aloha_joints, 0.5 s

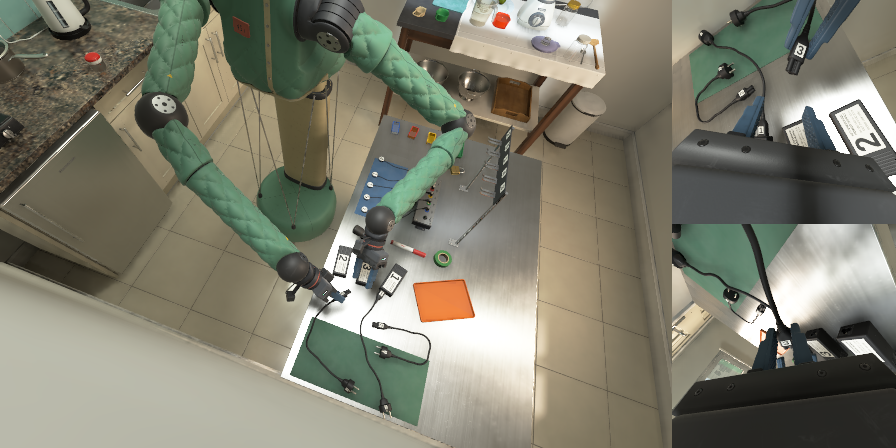R joints 85 -21 -121 56 -43 26 76, 693 559 90, -8 67 -73, -46 -68 -57, 20. L joints -25 57 13 119 -146 53 -9, 611 606 90, 67 10 -73, -38 -80 -46, 54. Torso joints 834. Camera 942 601 1041, -44 -14 -88, -41 91 6
[-0.445, 0.995, 0.228, 2.085, -2.545, 0.932, -0.164, 0.49, 1.479, -0.374, -2.114, 0.979, -0.754, 0.454, 1.321, 0.18, 0.834]

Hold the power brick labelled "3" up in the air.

[-0.403, 0.904, 0.271, 2.092, -2.489, 1.113, 0.068, 0.63, 1.495, -0.347, -2.075, 0.984, -0.742, 0.573, 1.254, 0.00, 0.835]
